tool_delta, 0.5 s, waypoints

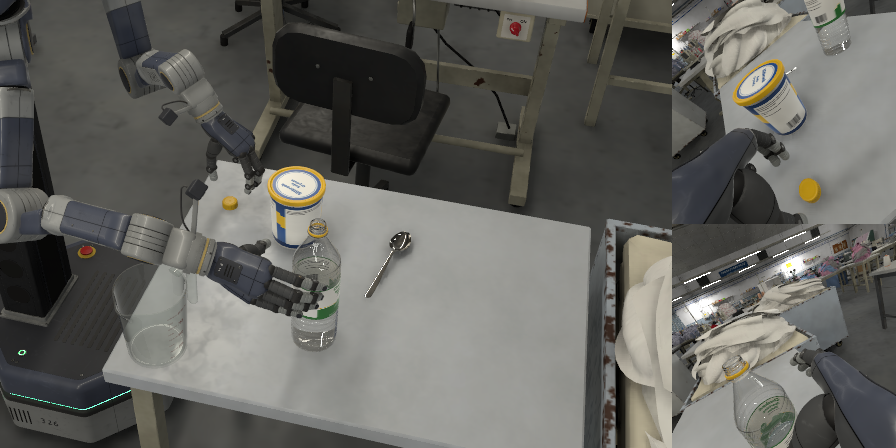R -24 1018 1030, 73 46 50, 61 -11 -79, 96, tips 16 -28 115, 21 120 115, 4 121 115, -12 120 113, -29 119 91. L -161 1150 1405, -2 100 -7, -92 1 38, 65, tips 15 -7 125, 24 -87 126, 6 -87 125, -10 -40 66, -22 -39 59. Camera 1209, 3 67 74, 100 -4 0

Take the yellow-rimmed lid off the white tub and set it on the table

R533441438516475475500t499497497i500504497m500503498r500505496l500502498 L440496481505539492531t500519499i500481499m500480500r500500500l500500500
